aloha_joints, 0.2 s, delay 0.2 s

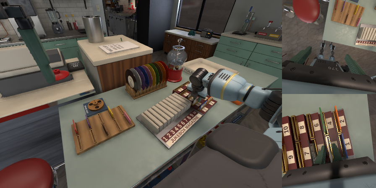R joints 60 73 -46 81 54 -83 89, 451 -658 57, 5 -41 -91, -99 -14 1, 22. L joints 138 16 -69 92 -59 115 -92, 362 48 466, 0 0 -100, 0 -100 0, 110. Torso joints 464. Base. Head -32 38. Camera 150 -46 554, 67 -42 -62, -53 -85 0
[2.409, 0.285, -1.210, 1.598, -1.023, 2.008, -1.614, 1.00, 1.044, 1.277, -0.810, 1.421, 0.938, -1.448, 1.548, 0.20, 0.464, 0.000, 0.000, 0.000, -0.560, 0.667]

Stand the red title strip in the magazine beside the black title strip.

[2.409, 0.286, -1.210, 1.599, -1.023, 2.008, -1.613, 1.00, 1.073, 1.299, -0.787, 1.454, 0.956, -1.500, 1.532, 0.20, 0.464, 0.000, 0.000, 0.000, -0.559, 0.667]
